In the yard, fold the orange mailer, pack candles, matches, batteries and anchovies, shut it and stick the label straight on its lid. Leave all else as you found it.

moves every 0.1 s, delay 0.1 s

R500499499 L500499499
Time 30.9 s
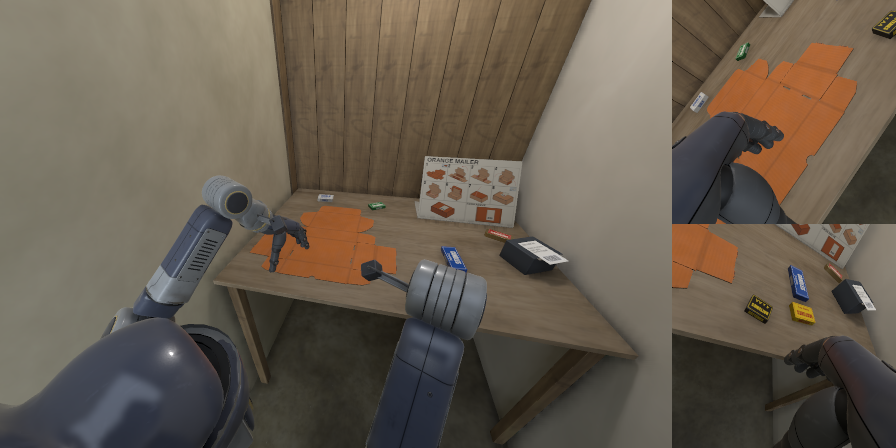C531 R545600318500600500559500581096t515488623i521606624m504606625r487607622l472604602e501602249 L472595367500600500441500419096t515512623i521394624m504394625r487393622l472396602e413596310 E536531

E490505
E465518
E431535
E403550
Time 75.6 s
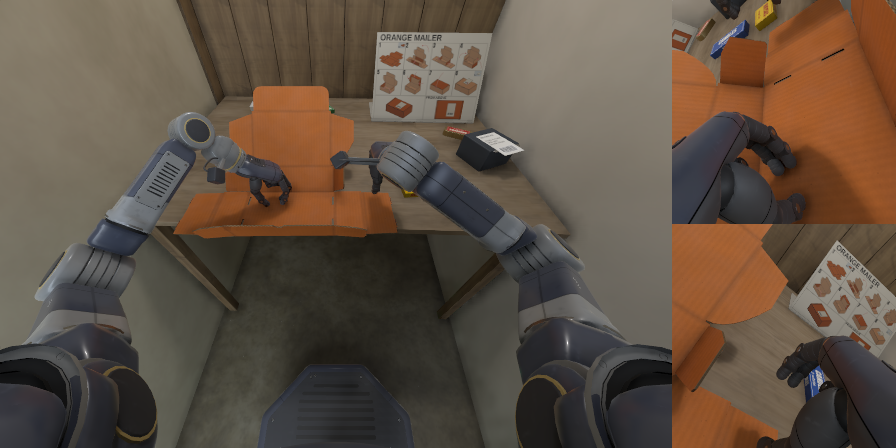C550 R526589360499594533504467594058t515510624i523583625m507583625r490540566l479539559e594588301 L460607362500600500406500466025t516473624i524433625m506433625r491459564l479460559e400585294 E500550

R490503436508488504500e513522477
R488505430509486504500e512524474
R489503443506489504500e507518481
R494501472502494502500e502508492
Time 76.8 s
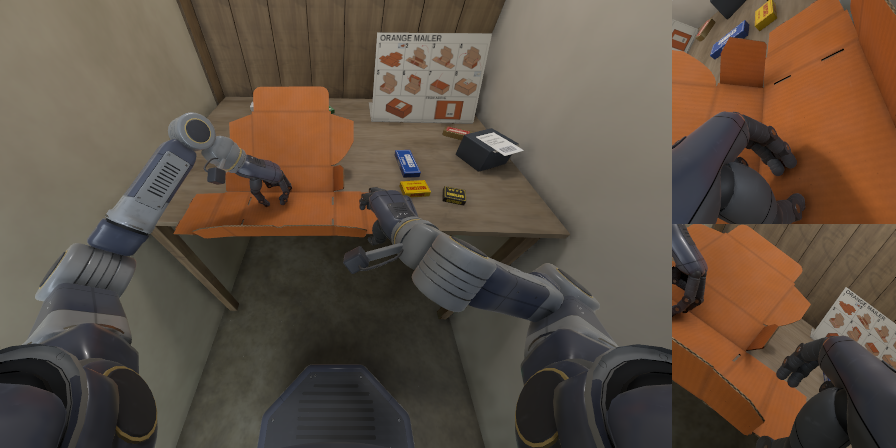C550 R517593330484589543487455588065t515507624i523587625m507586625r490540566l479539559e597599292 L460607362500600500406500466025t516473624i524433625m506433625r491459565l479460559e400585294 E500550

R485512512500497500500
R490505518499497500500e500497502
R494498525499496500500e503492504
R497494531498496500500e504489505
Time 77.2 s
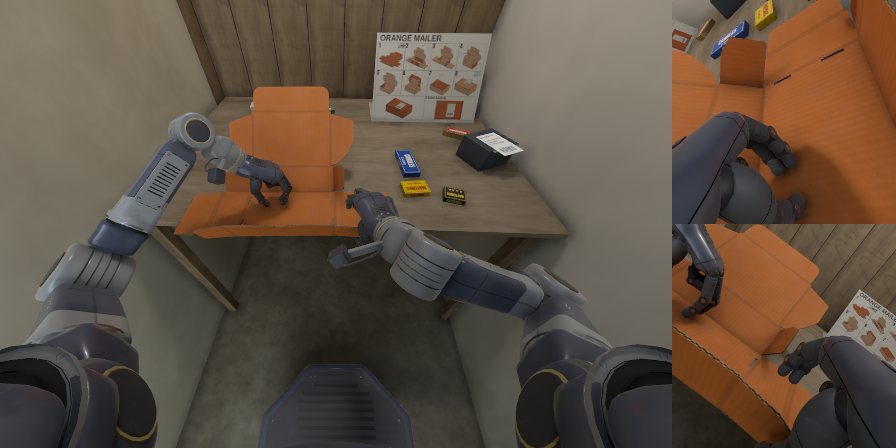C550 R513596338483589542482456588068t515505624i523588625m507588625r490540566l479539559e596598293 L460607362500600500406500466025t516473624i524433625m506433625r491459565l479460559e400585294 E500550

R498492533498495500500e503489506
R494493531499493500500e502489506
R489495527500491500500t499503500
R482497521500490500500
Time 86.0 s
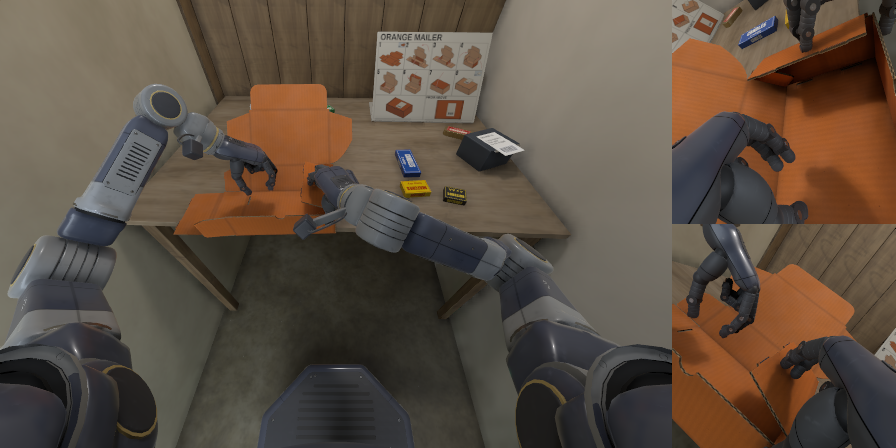C550 R494589342475588539469454583083t515498625i524598625m507595625r490540566l479539560e584593303 L447590362508599490422500437036t515479624i524428625m507428625r491460566l479461560e394576291 E500550

R500500499t501511501m500494500r500500497 L466482505490465489500
Ri500494501l501500497 L467483505491465490500
Rt500506500r500500497 L470486506492469490500
Rt500503500m500498500r500500497l501500498 L474490507495473490500e491499487
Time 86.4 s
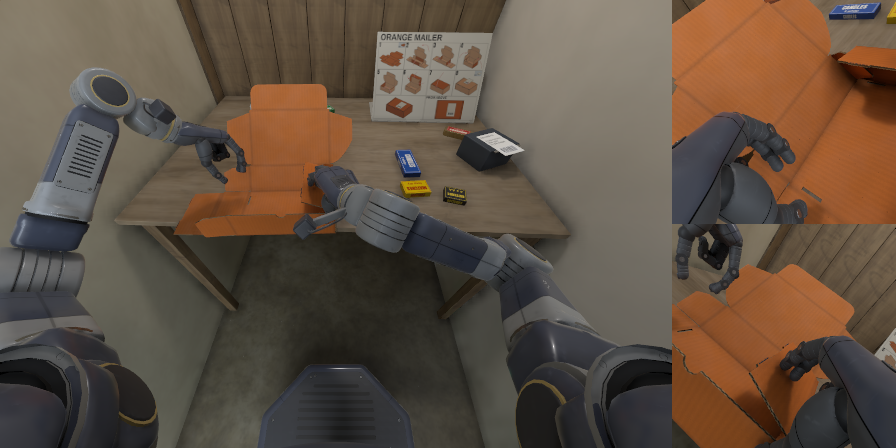C550 R494589342475588539469454583074t515504625i524596626m507591625r491540563l479539557e584593304 L433583365530594486462499407035t515479625i524428625m507428625r491460566l479461560e390576285 E500550

Rt500501500i500497500r500500497l500500498 L476493507496475489500e492502487
Rt499500500m500499500r499501498 L476494507496476489500e494502490
Rt500499500i500498500l500501499 L476505521493477489500e501500502
Rr500501501l500501501 L477518540489479489500e511494519
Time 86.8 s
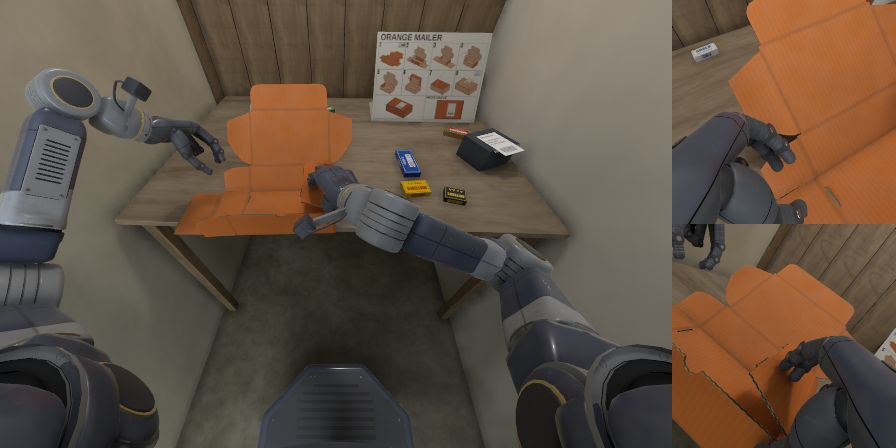C550 R494588343475588539469454583074t515503625i524595625m507591625r490540560l479539555e584593304 L424580369547588493493496400035t515479625i524428625m507428625r491460566l479461560e387576282 E500550

Rt500498499m500503500r500501502 L482529547487483490500
Rt500497499i500499500r500500503l500500502 L488533544488488492500
Rl500499502 L496529528493493496500
Rt500497500m500502500r500500502l500500502 L503522509
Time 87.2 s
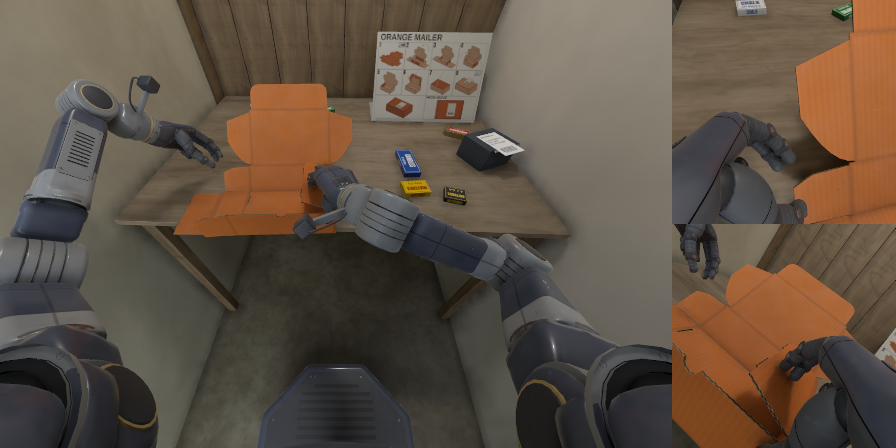C550 R494589342475588539469454583078t515501624i523595625m507593625r490541562l479540556e584593303 L418592387561578490514477404035t515479625i524428625m507428625r491460566l479461560e396573294 E500550

Rr500500502l500500502 L509516496
Rr500500502l500500502 L515514491
Rr500500502 L522511485
L527507479e493516484
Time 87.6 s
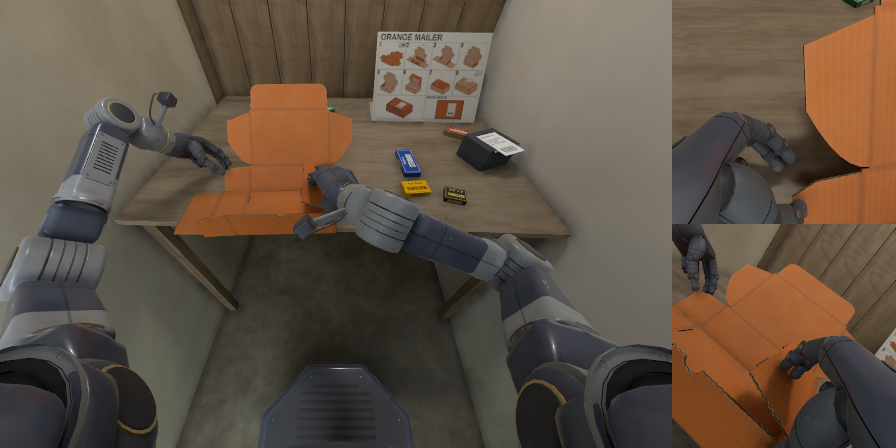C550 R494589342475589539469454583081t515499624i523596625m507594625r490541565l478540559e584593303 L424600385561579491515477404035t515479625i524428625m507428625r491460566l479461560e395580290 E500550

L520503483
Ri501498501
L502500498
hold
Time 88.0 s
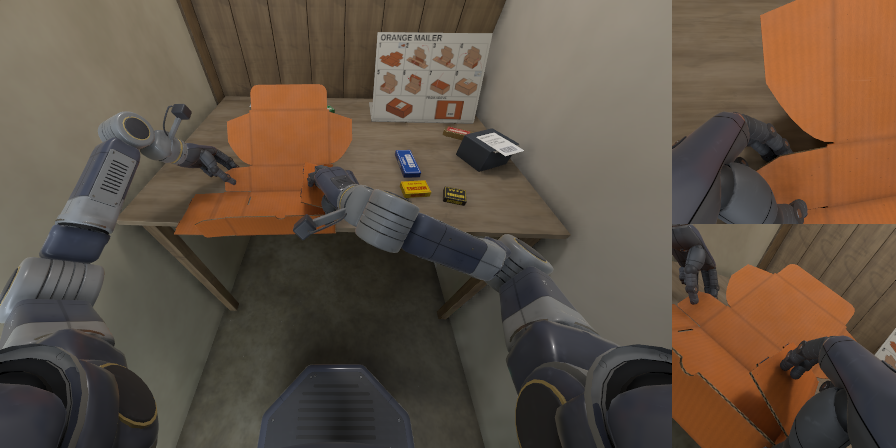C550 R494589342475589539469454583082t515499624i524596626m507594625r490541566l478540559e584593303 L429601381561579491515477404035t515479625i524428625m507428625r491460566l479461560e393583287 E500550

hold
Ri500498500 L499499501t500494500i500505500m500505500
L498499503
Ri500497500 Li500505500m500505500
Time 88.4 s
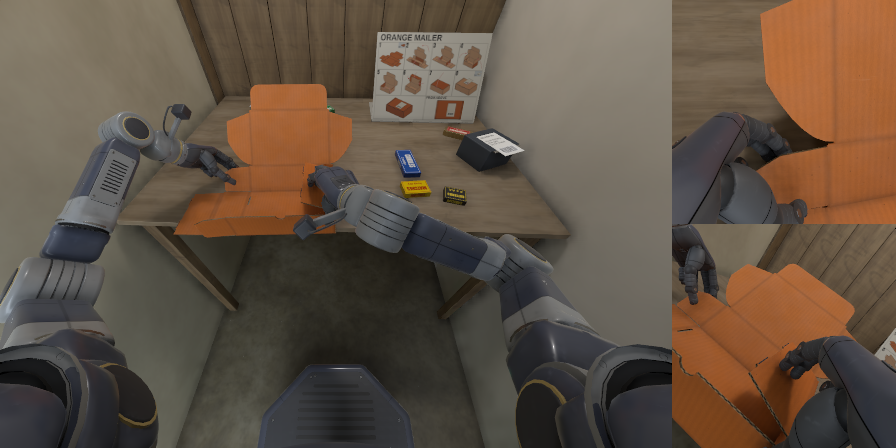C550 R494589342475588539469454583082t515498624i524596626m507594625r490541566l478540559e584593303 L428601381561579491515477404030t515476625i524431625m507430625r491460566l479461560e393583287 E500550

Lt500495500i500505500m500505500
Lt500495500i500505500m500505500
Lt500495500i499505500m500505500
Rt499501500 Lt500495500i499505500m500505500
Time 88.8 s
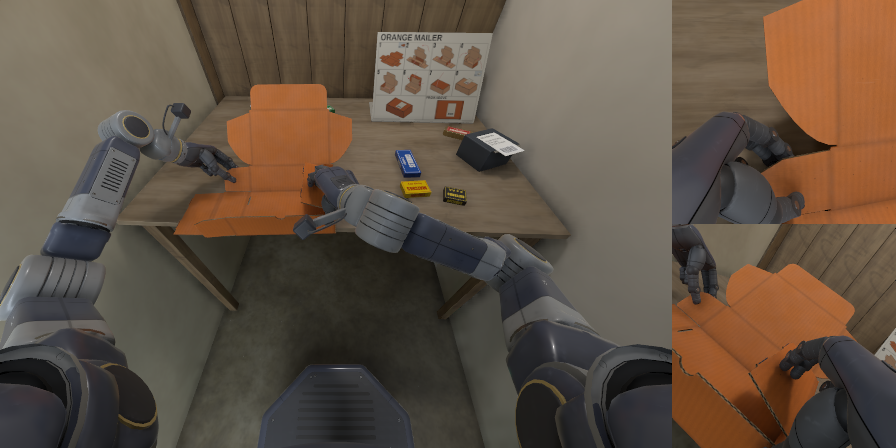C550 R494589342475588539469454583081t515498624i524595625m507594625r490541566l478540559e584593303 L428601382561579491515477404017t515470625i524437625m507437625r491460566l479461560e394583287 E500550

Lt500495500i500505500m500505500
Lt500495500i500505500m500505500
Lt500495500i500505500m500506500
Lt500495500i500501500m500506500
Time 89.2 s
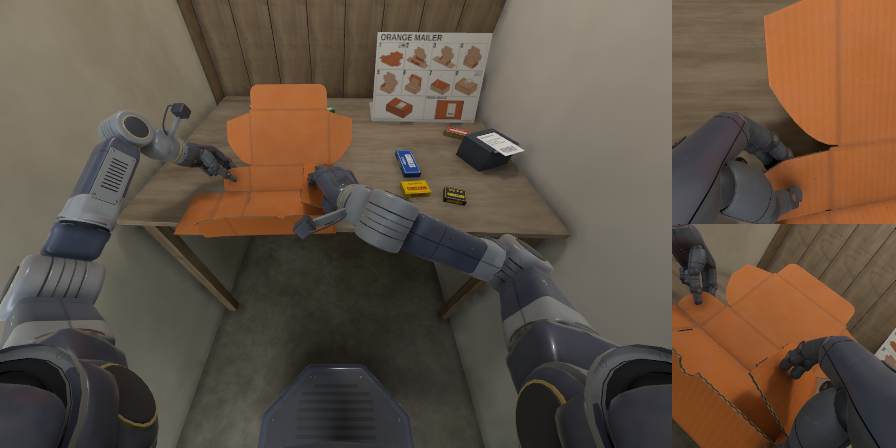C550 R494589342475589539469454583081t515499624i524595625m507594625r490541566l478540559e584593303 L428601382561579491515477404006t515464625i524442626m507443626r491460566l479461560e394583287 E500550

Lt499500500m500506500
Ri500496500 Lt501487495i498508497m499505497r499499499l500500499
Lt503474488i497516494m499509493r500500497l500500498
Ri500496501 Lt505463480i496521491m498514490r500500497l501500497
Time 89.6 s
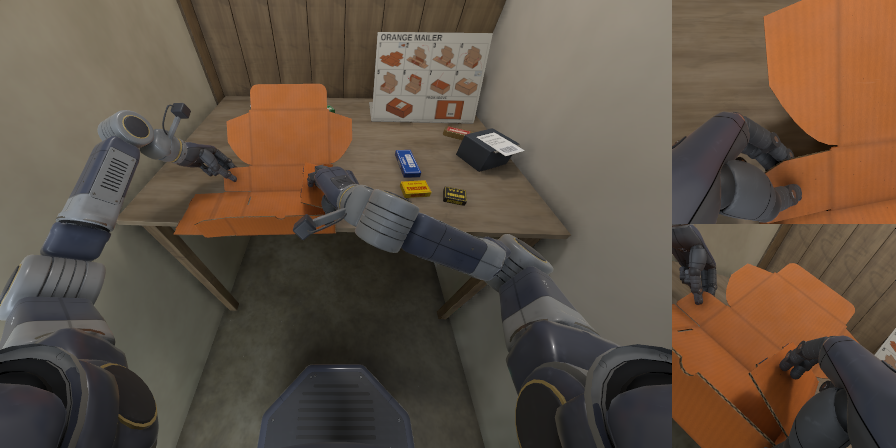C550 R494589342475589539469454583081t515499624i524595625m507594625r490541566l478540559e584593303 L428601382561579491515477404001t516462625i524444625m506448625r490460565l479461559e394582287 E500550

Ri500497501 Lt504465481i496518492r500500497l501499497
Lm498515491r500500497
Li501517492r500500497l501499498
Rt500503500i500495500m500497500 L499500499501500500500r500500497l500500498
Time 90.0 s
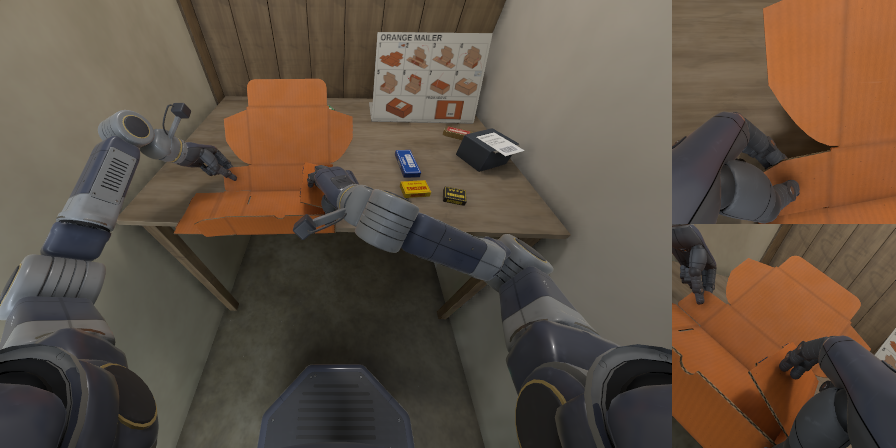C550 R494589343475589539469454583081t515499624i524595625m507594625r490541566l478540559e584593303 L428601382561579490515477404000t515459623i517446625m505448624r490460562l479460556e394582288 E500550

R501501499500499499500t501509501i500496501m500496500 L499499496508499501500
R502502499t501519501i499491501m500491500r500500497l501500498 L500498491516499503500t504468483i501518492r500499497l500500498
R502502500500498499500t501524500i499488501m500489500 L500497488520499503500
R501501501t501517500i499490501m500493500r500500497l501500497 L501497488521499503500
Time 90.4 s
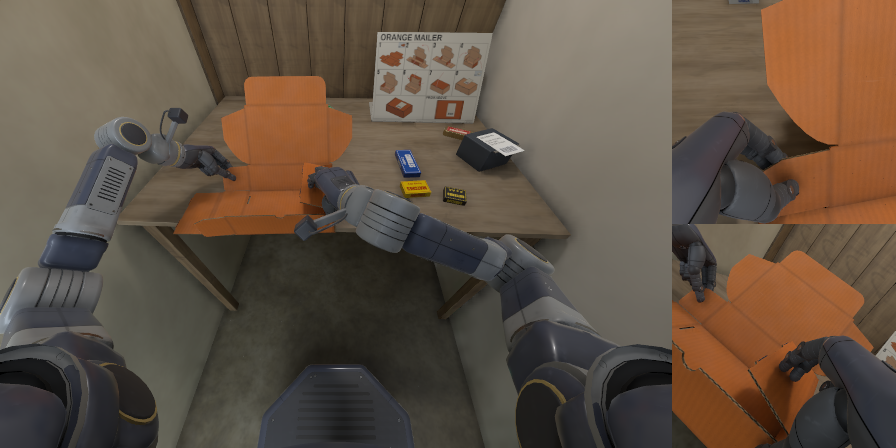C550 R494589342475589539467454583066t515509625i523591626m507588625r490541564l479540558e585594303 L428601380559581503516492402000t517459623i523446625m505448624r491460558l479460553e391590279 E500550

R501500502500498499500t500508498i500492499m500495499r500500497 L503497488521500504500t500468483i495516493r499499498l500499498e501530469
R500500502t500502499i500494499m500496500l500500498 L503497488521500504500e504530470
R500501502500498499500m500496500r500500497l500500498 L503498488521500504500e509531471
R500501501499498498500t499502499i500494499m500496500l500500498 L502498489520500503500t500469483i498519491r500498499l500499499e513531473
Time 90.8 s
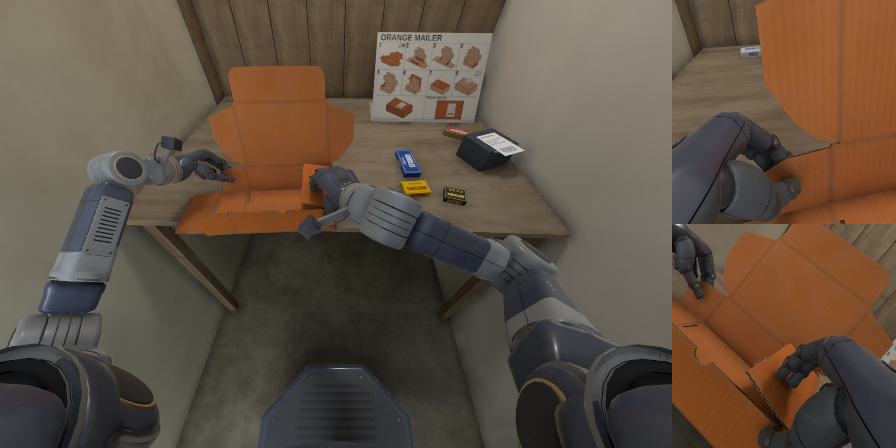C550 R494589343475589539464455582051t516516624i523583625m506581625r490541561l479540555e586593303 L428599376555579528516523404000t517458623i521445625m505449624r490459556l478459551e393603267 E500550

R500501501497498497500t499502500r500501498l500501498 L502498493514500502500e511520482
R499502500496498497500t499501500i501497500r500501500l500501500 L501498497
R499503501496497496500r500501501l500500501 Lt499469483i503521490
R499504501496497495500r500500503l500499502
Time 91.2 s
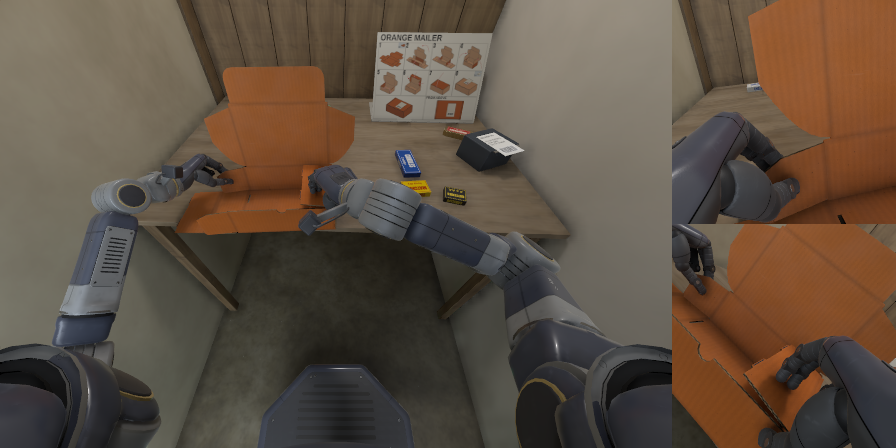C550 R494590344479592534459460582048t516517624i524579625m506580625r490541559l478540554e586590304 L428599374553575540515538409000t517458623i517445625m504450624r490457556l478458551e396608262 E500550

R498504500494497494500t499500500l501499502e498487508
R498505500494496493500r500499503l501500502 Lt497469483i499519491m500513492
R498505500495497495500t499500500m500499501
R499505499l500500502
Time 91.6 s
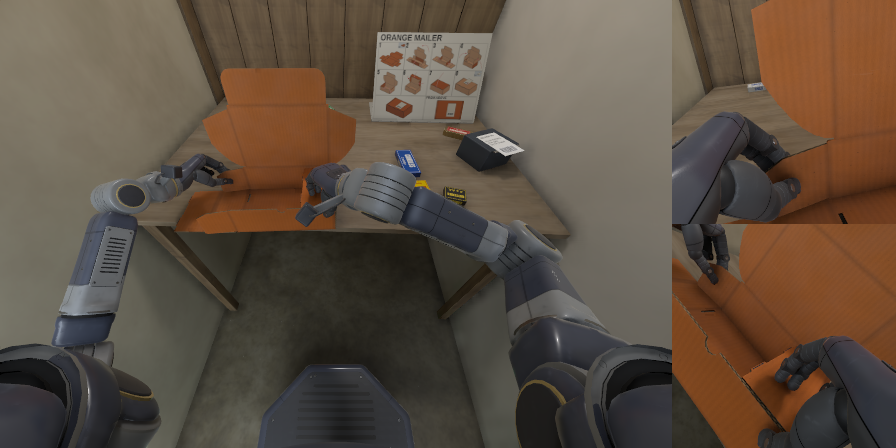C550 R494590344485595527453469583048t516516625i524579625m505579623r491540563l479540557e585585308 L428599375553575540515538409000t518458623i523445625m506449624r490457556l478458551e396608262 E500550

Rt499500500r499500501 Lt495469483i497517492
hold
Rr500500501 Li495515493
Li493514494
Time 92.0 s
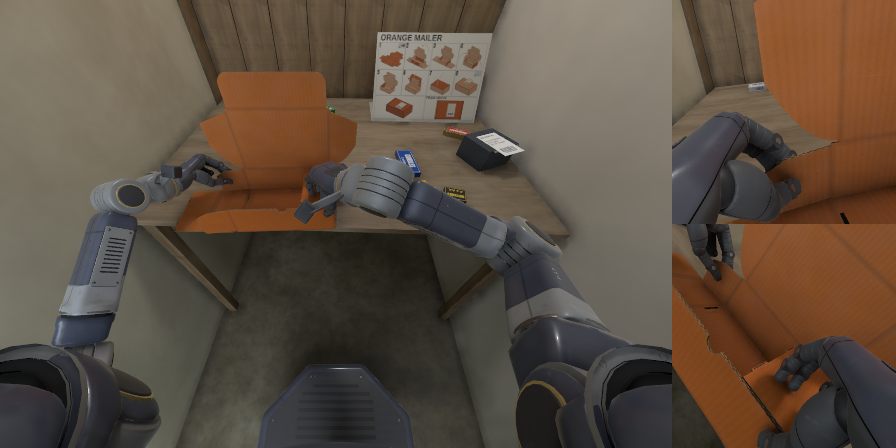C550 R494590344485595527453469583049t516515625i524579625m505578623r490540564l479540558e585585308 L427599375553575540516538409000t518459623i528446625m507449624r490457556l478458551e396608262 E500550

hold
Li495517492
hold
Rr500500501 L502499498t497482492i498509496m499508495
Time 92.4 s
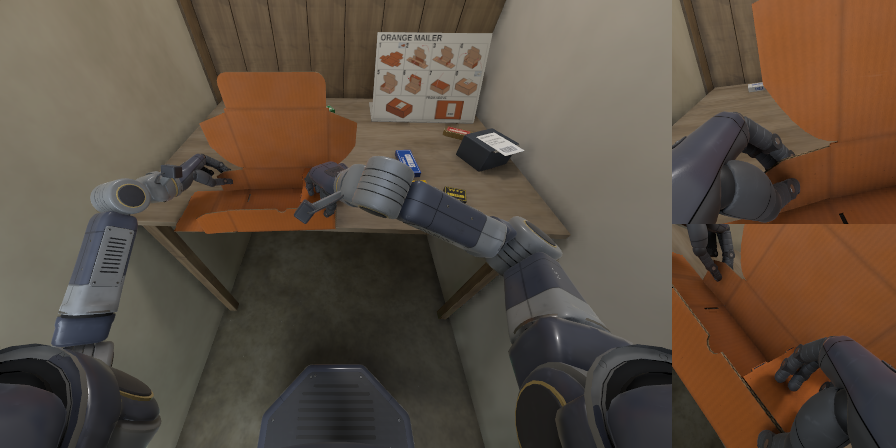C550 R494590344485595527453469583049t516515625i524579625m505578624r490540564l479540558e585585308 L428599374553575540515538409000t516458623i521445625m507448624r490457556l478458551e396608262 E500550

L502500496t500498500i503502500m500501500
L502501494t501502500i504499500m500499500
L502501494t500503500i501498500m500497500
L502501495t500503499i501498499m500496499
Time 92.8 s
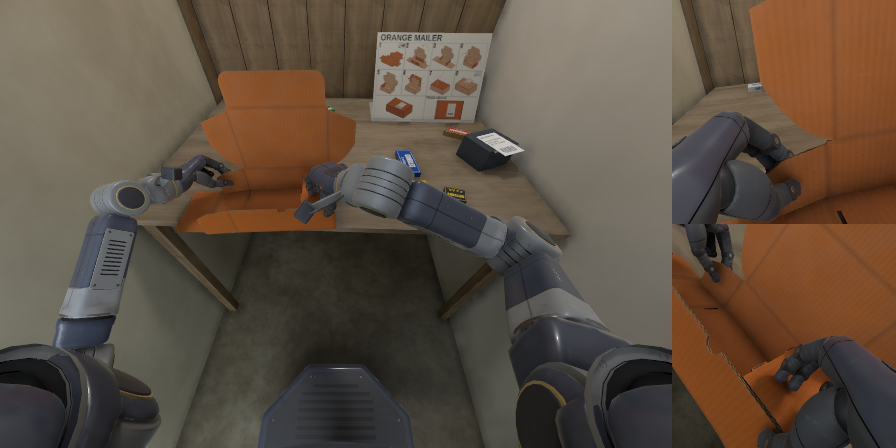C550 R494590344485595527453469583049t516515625i524579625m505578624r490540565l479540558e585585308 L428599373553575540516538409001t517460624i525442626m507447625r490457556l478458551e396609260 E500550

L502501495t499507500i500495499m500491500r500501502l500501501
Rl500500501 L502501496t499515501i501486499m500484501r500502504l500501503
L502501496t498515501i500484499m500485501r500503505l501502506
L501501496i499487499r500501506
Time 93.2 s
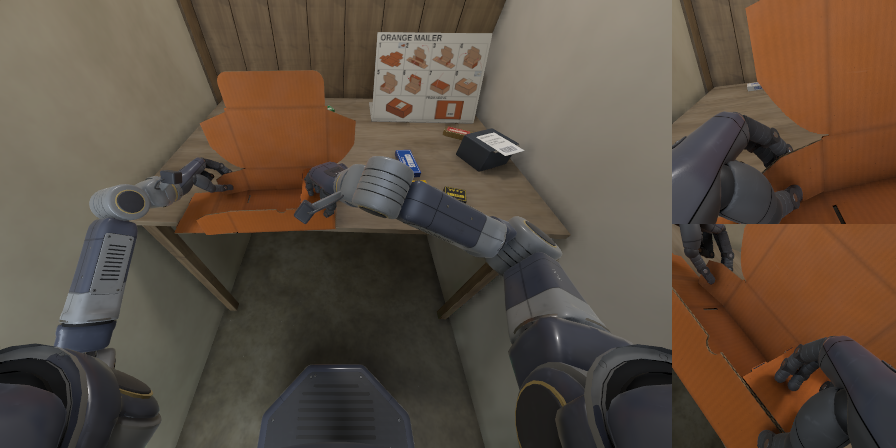C550 R493590344485595527453469583049t515515625i524579625m505579624r490540565l479540559e584585308 L429600372553575540515538409023t516471624i526431625m507434625r490459558l478459553e397610259 E500550

L500500497t499505500i497493499m499496500r500501503l500500502
L496499497i497498499r500500502l500500502
L489495497i498502500r500500502
L480490499500500501500t500501500i500505501r500500502
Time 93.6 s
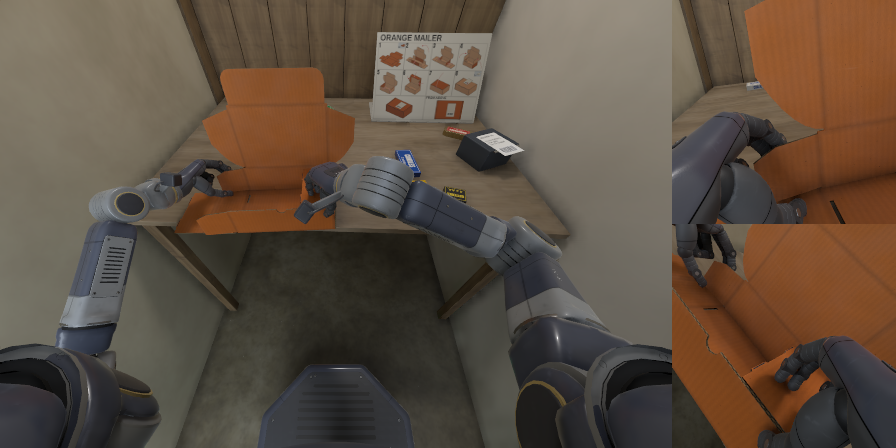C550 R493590344485595527453469582049t515515625i524579625m505579624r490540565l479540559e584585308 L427600370553575540515538409039t515478624i523421624m506427625r490460563l478460557e396610258 E500550

L472485500500501502500i501506501r500500502l500500502
L469482500i501505501r500500502
L474481500499502502500e486481504
L484483499498502502500l501500501e486480505
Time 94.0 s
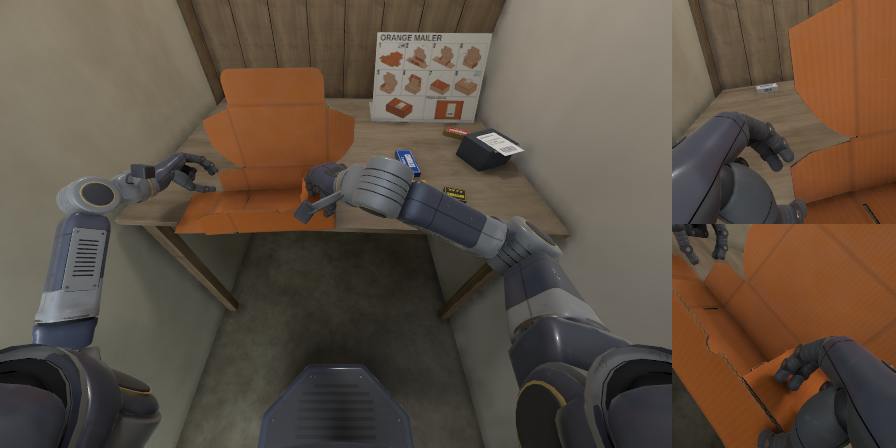C550 R493590344485595527453469583049t515515625i524579625m505579624r490540565l479540559e585585308 L416593370552576539513538408036t515479624i524427625m506427625r490460565l478461559e391604260 E500550

L496485495496503502500
L508486489494504503500
L518485483491506504500
L526485478488508504500
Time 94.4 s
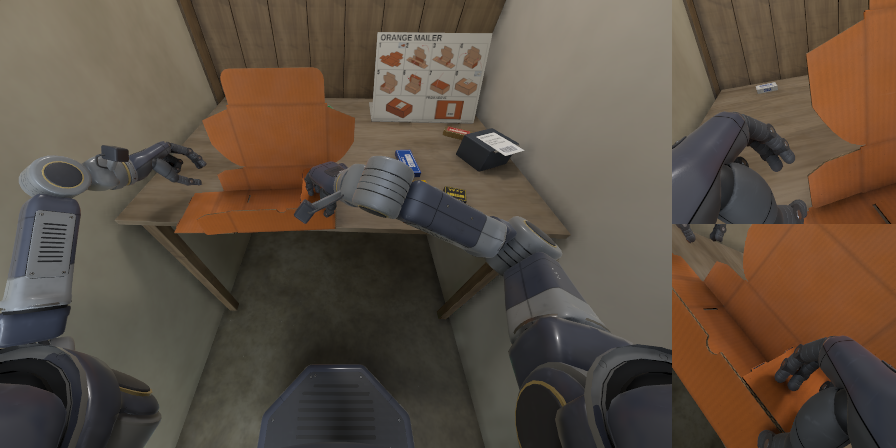C550 R494590344485595527453469583049t515515625i524579625m505579624r490540565l479540559e585585308 L415587367551580530507532405036t515479624i524428626m506427625r490460566l479461560e387596262 E500550

L533485474486509505500
L544493480487511507500e493474517
L559510495491515509500e502481529
Rt500488500i500512500m501512501 L565523507494517509500e510490536
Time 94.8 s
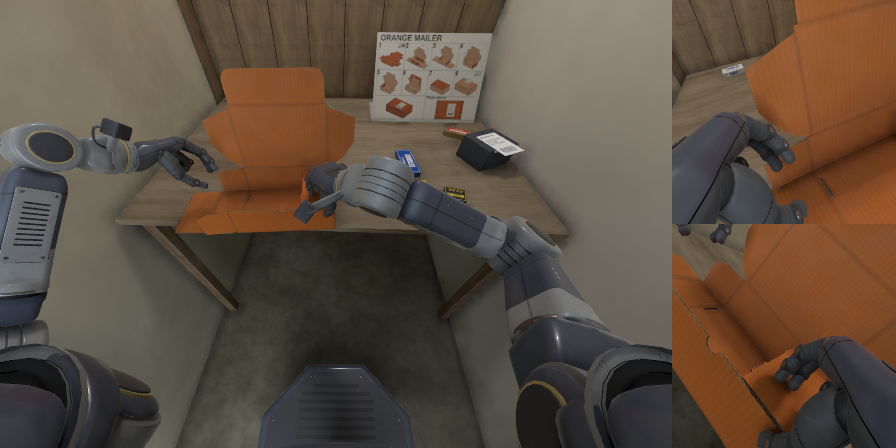C550 R494590345485595527453469583049t515515625i524579625m505579624r490540565l479540559e585585308 L431583357546589507490513401036t515479624i524428626m506427625r490460566l479461560e384586269 E500550

L559527510497515508500e514496534
R500505499t500498500i500501500m501503502r500500501 L546527507498511507500
Rt500496500i500503500m500507502 L532526504499508504500
Rm500507502 L519525502500505502500
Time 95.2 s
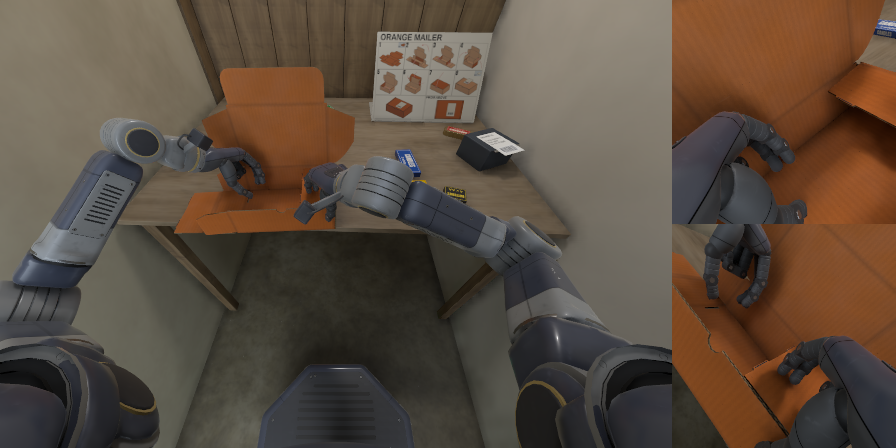C550 R493591344485595527453469583064t515507625i524586626m506587624r490540566l479540559e584585307 L455597360535593493468505405036t515479624i524428626m506427625r490460566l479461560e390586281 E500550

Rm501508502 L509525501
L504523500
L501519499e501509494
L500514499
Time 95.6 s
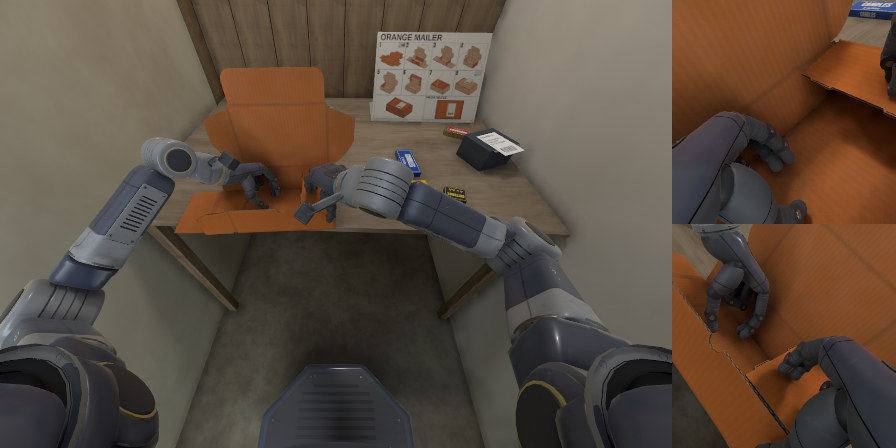C550 R493591344485595526452470583074t515503625i524591625m507594626r490540566l479540559e584585307 L458606361534594493466505406036t515479624i524428626m506428625r490460566l479461560e392591279 E500550

L500514499
Rm500499500 L501516500
Rm500498500
Rm500497500 Lt499499501i500501500
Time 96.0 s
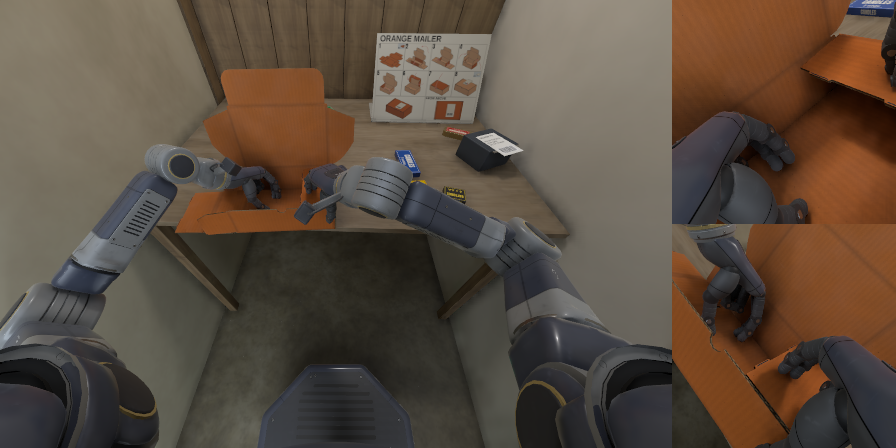C550 R493591345485595526453470583075t515503625i524591625m507595626r490540566l479540559e584586308 L458606362535594494466506406036t516479624i524428626m507427625r490460566l479461560e392591281 E500550

Rm500496500 Lt499494500i500504499m499502500r500500498l500500498
Lt499490499i499505499m499504500r500500497
R499500502495500497500m500495500 Lt499491499l501500497
R498494505485500491500m500495499 Lt499492499r500500497
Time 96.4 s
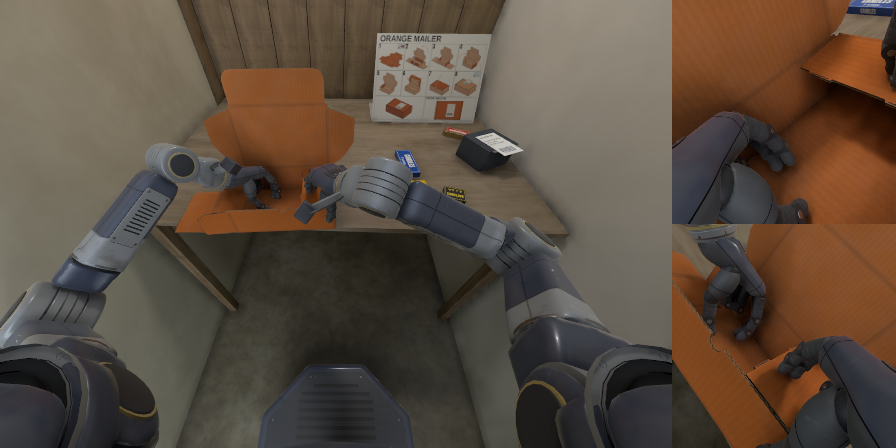C550 R493591345486596524452472583075t515503625i524591625m507594626r490540566l479540559e583584309 L458606362534594494466506406034t517479624i523432625m507427624r490460564l479461558e392591281 E500550

R497491507479499488500m500494499 Lt499493499m499503500r500500497l501500498
R497491507481498489500 Li501499500r500500497l500500498
R499494506486496492500 Lt499494500r500500497l500500498
R502496508492492496500 Lt499495500l500500498
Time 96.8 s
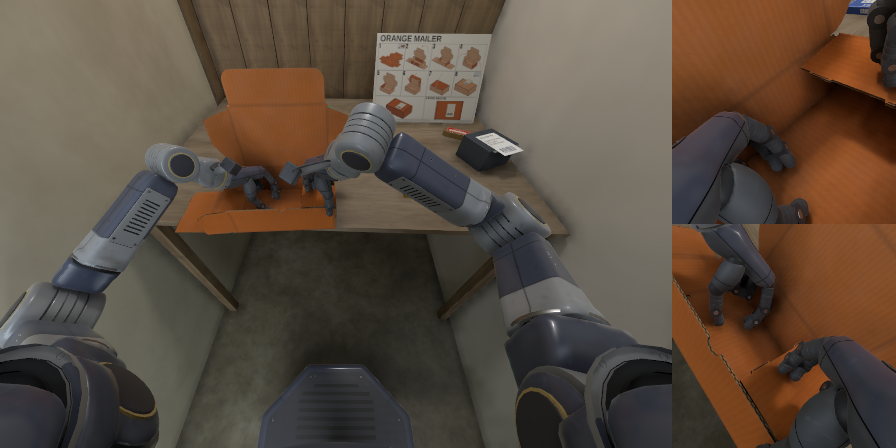C550 R493588346500600500448500586073t515503625i524591625m507591624r490540566l479540559e574573316 L458606362534594494466506406034t517479623i523432625m507427624r490460561l479460555e392591281 E500550

R504498510496486498500m499498501 Li500499500m499502500r500499498l500499498
R506500513498480498500
R506500514498476498500m499501501e504499499
R506501513499474499500m500503501e504499499 Lt499494500m499503500r499499499
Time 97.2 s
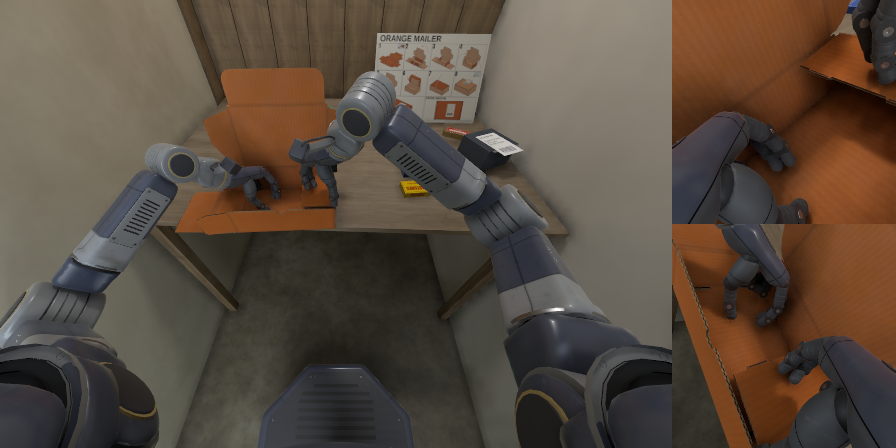C550 R495587351506600494426508567071t515503625i524591625m506587625r490540566l479540559e575573316 L458606362534594493466506406034t517479624i523431625m507427624r491459558l479459553e392591281 E500550

R505502512501474502500m500504501 Lt499493500i500501500l500499499
R505504510503476506500m500504501
R506507508505477513500m500505501 Lr500499499
R506511508507477520500
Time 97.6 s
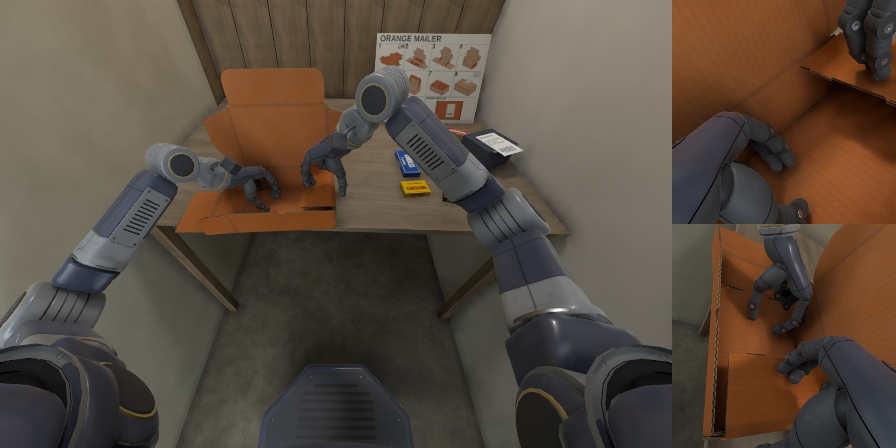C550 R497588355497600500407498535072t515503625i524591625m506590626r490540566l479540559e578578313 L458606362534594493466506406033t517478624i523432625m507428624r490458557l478459552e392591281 E500550

R505511507506482519500m501504500 L502515499t498495499i500499500
R502506504503491511500 Lm499502500
R500502502 Lt498496500i500498500r500500501l500501501
Lt498494500i500499500
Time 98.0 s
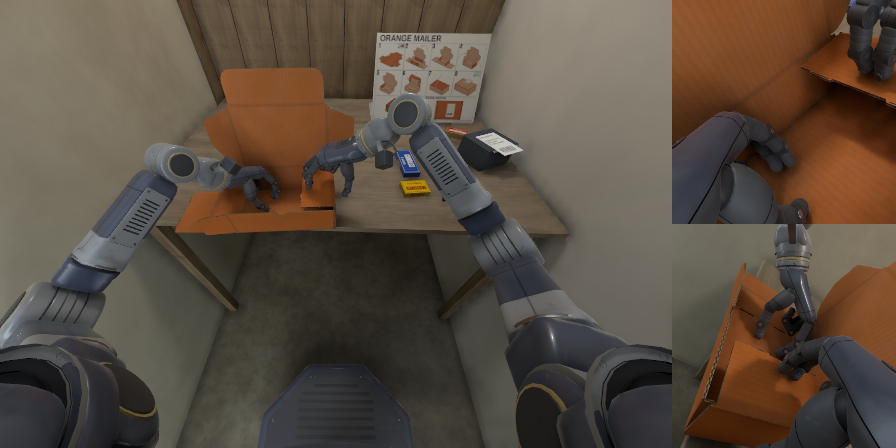C550 R497590357479598504404478519074t515503625i524591625m507593626r490540566l479540559e580588309 L457606361534594493466506406034t517479623i523431625m507428624r490458557l478459552e391591280 E500550

Lt498493500i500501500m500503501
R499503501500498499500t500503500i500495500m500496500 Lt498494500i500501500m500502500
R497506503500493499500 Lt498498500i500498500m500500501r500500502l501500502
R496507505500490499500i500495500m500495500 Lt498502501i500494501m499497501r500503504l501502503
